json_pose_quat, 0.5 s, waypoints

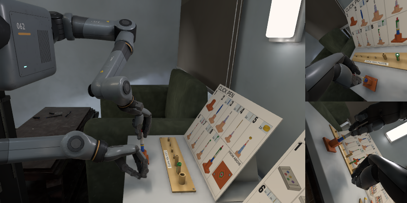R 469 -121 52, 56 -14 -82, 74 52 42, 0, tips 17 41 123, 24 52 125, 6 50 124, -13 51 121. L 466 24 116, 0 -1 -100, -58 -81 1, 6, tips 17 -36 124, 25 -59 125, 6 -57 125, -13 -40 66. Base. Camera 503 -678 466, 0 95 -30, 100 1 3
{"right": {"position": [0.469, -0.121, 0.052], "rotation": [0.288, 0.481, 0.824, 0.086], "gripper": 0.000, "thumb": [0.017, 0.041, 0.123], "index": [0.024, 0.052, 0.125], "middle": [0.006, 0.050, 0.124], "ring": [-0.013, 0.051, 0.121]}, "left": {"position": [0.466, 0.024, 0.116], "rotation": [0.004, 0.952, -0.306, -0.001], "gripper": 0.006, "thumb": [0.017, -0.036, 0.124], "index": [0.025, -0.059, 0.125], "middle": [0.006, -0.057, 0.125], "ring": [-0.013, -0.040, 0.066]}, "base": [0.000, 0.000, 0.000]}

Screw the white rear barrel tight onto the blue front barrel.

{"right": {"position": [0.468, -0.121, 0.052], "thumb": [0.017, 0.043, 0.123], "index": [0.024, 0.050, 0.123], "middle": [0.006, 0.050, 0.123], "ring": [-0.013, 0.052, 0.121]}, "left": {"position": [0.467, 0.025, 0.116], "rotation": [0.006, 0.699, -0.715, -0.002], "gripper": 0.000, "thumb": [0.018, -0.051, 0.119], "index": [0.024, -0.050, 0.122], "middle": [0.006, -0.052, 0.122], "ring": [-0.013, -0.040, 0.064]}}
